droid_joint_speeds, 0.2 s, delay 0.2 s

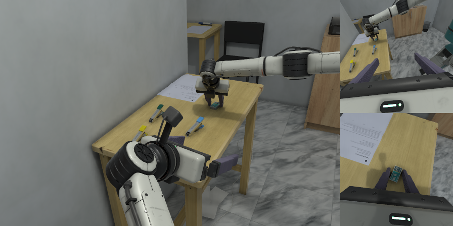R joints 70 27 -71 30 -143 77 90, 638 -522 768, 9 -56 -82, -99 -17 0, 43. L joints 49 43 -44 99 114 -71 123, 447 44 954, -9 -89 -45, -99 10 0, 128. Torso joints 309. Camera 247 520 1343, 45 -75 -49, -87 -49 -5

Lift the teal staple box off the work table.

[0.00, 0.00, 0.00, 0.00, 0.00, 0.00, 0.00, 0.71, 0.00, 0.00, 0.00, 0.00, 0.00, 0.00, 0.00, 0.00, 0.000]
